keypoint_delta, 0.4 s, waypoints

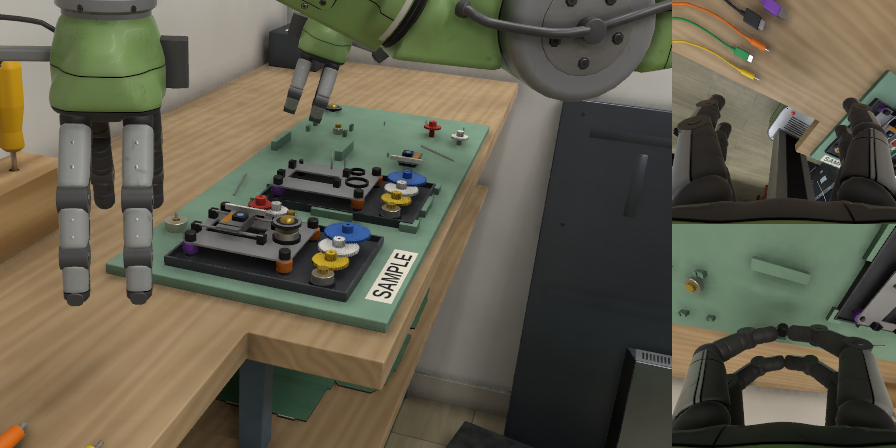R -31 309 1086, -26 97 1, -4 1 -100, 8, tips 18 -13 131, 18 11 131, -18 7 130, -18 -7 130. L -136 231 499, 0 100 0, -15 0 99, 126, tips 18 74 147, 18 -74 147, -18 -74 147, -18 74 147. Base. Camera 374, 2 40 92, 100 -6 0

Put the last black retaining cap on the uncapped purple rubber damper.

R490502431497500472509500490t500502499i500496498m500499499r500501499 L500500501 B500500500
